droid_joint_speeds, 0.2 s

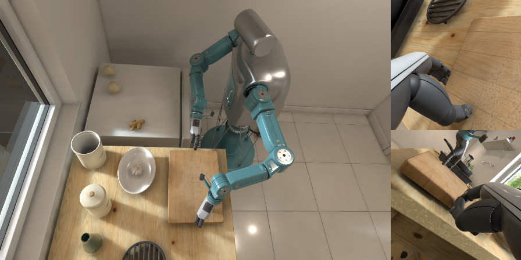R joints 70 -16 -91 77 36 -29 28, 353 331 887, 8 45 -89, 15 88 46, 0, tips 32 78 95, 26 91 125, 5 40 64. L joints 110 107 -102 89 68 -70 46, 321 696 922, -11 -17 -98, -49 -85 20, 60, tips 16 -27 123, 16 -105 122, 1 -98 125. Torso joints 265. Camera 492 1008 2086, -11 -54 -84, -99 3 11

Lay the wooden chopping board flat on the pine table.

[-0.08, 0.04, -0.03, -0.02, -0.05, 0.06, -0.02, 1.00, 0.000, 0.000, 0.000, 0.000, 0.000, 0.000, 0.000, 0.000, 0.000, -0.03, -0.03, -0.08, -0.08, 0.04, 0.12, -0.01, 0.45, -0.004, 0.062, 0.009, 0.002, -0.038, 0.000, 0.001, -0.021, 0.003, 0.000]
